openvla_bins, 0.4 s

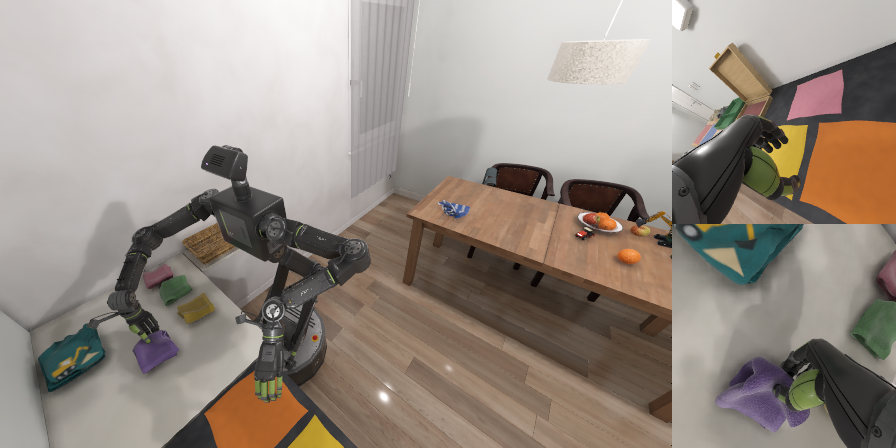R -761 471 1023, 46 87 16, -60 18 78, 9, tips 16 36 124, 21 60 125, 4 61 125, -13 56 122, -28 57 109. L -200 473 749, 2 89 46, 6 -46 89, 51, tips 15 -14 124, 21 -80 125, 4 -80 125, -13 -80 122, -28 -82 110. Base. Camera 1774, -4 -81 -58

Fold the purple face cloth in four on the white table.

110 134 152 121 134 121 0 128 128 128 128 127 127 128 127 128 128 127 128 128 128 128 128 128 128 128 128 128 137 128 128 128 128 128 128 128 128 128 128 128 128 128 128 128 128 128 128
